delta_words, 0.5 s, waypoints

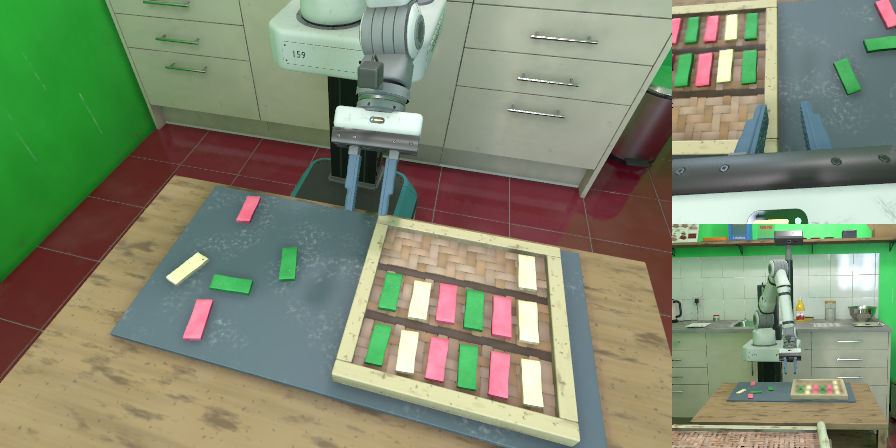R 33 385 392, -15 72 -68, -97 0 23, 33. Camera 1242, -2 73 68, 100 2 0

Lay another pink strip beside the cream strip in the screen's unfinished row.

R left 167 down 20 away 62 ccw 2
